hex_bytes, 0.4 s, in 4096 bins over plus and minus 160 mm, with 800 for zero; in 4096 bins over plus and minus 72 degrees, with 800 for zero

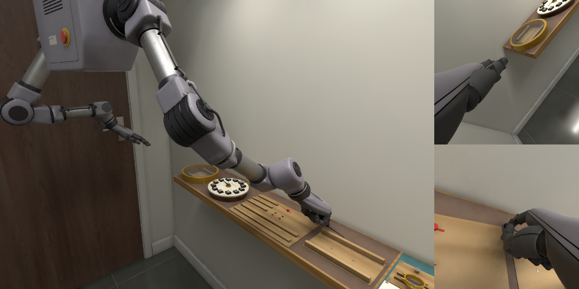R 295 456 652, 0 100 0, 99 0 15, 0, tips 32 78 94, 26 110 122, 5 40 64, -11 38 59, -27 36 54. L -447 358 1143, 0 100 0, -95 1 -32, 29, tips 56 -104 75, 30 -143 96, 5 -153 102, -20 -145 97, -44 -123 85. Base. Camera 466, 0 28 96, 100 0 0

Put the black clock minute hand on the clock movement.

72282F801800800800FFF800800800800800800800800800800800800800800800800800800800800800B31800800800800800800800800800800800800800800800800800800
